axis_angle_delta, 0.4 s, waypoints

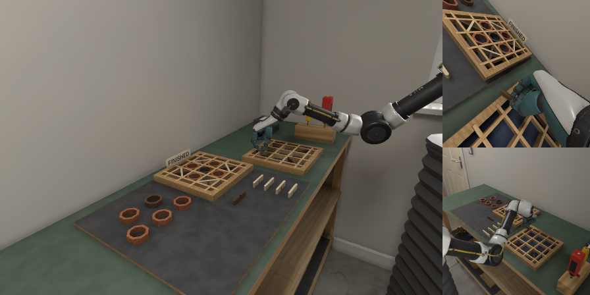R 606 -374 69, 0 8 -100, 100 -10 -1, 1, tips 15 40 124, 21 57 124, 3 55 125, -10 40 66, -21 39 59. Base. Camera 686 642 469, 8 -93 -36, -100 -8 -2

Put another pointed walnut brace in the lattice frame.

position: -0.1 0.5 0.2; rotation: -0.95 -0.31 0.05 0.3; gripper: 0.0; thumb: 0.0 1.5 -0.6; index: -0.1 -0.8 -0.3; middle: 0.0 -0.6 -0.3; ring: 0.0 0.0 0.0; little: 0.0 0.0 0.0
base: 0.6 -2.5 -0.8
